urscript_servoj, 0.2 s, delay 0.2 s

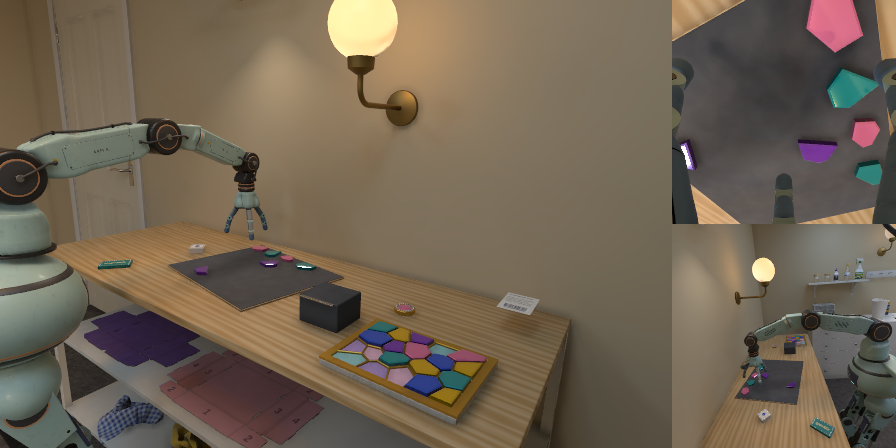R joints -1 68 40 0 68 66, 700 19 106, 1 0 -100, 44 -90 1, 142, tips 0 -82 147, 71 41 146, -71 41 147. Torso joints 321. Base. Camera -326 -1113 493, 79 57 -23, 59 -81 2
servoj([-0.0260, 1.1821, 0.6968, -0.0021, 1.1798, 1.1456])
rq_move(0)
set_thumb([0.000, -0.082, 0.147])
set_index([0.071, 0.041, 0.146])
set_middle([-0.071, 0.041, 0.147])
set_torso([0.321])
set_base([0.000, 0.000, 0.0000])

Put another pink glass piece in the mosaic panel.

servoj([-0.0250, 1.1778, 0.7042, -0.0010, 1.1759, 1.1443])
rq_move(1)
set_thumb([0.000, -0.082, 0.146])
set_index([0.071, 0.041, 0.147])
set_middle([-0.070, 0.041, 0.146])
set_base([0.001, 0.031, 0.0000])
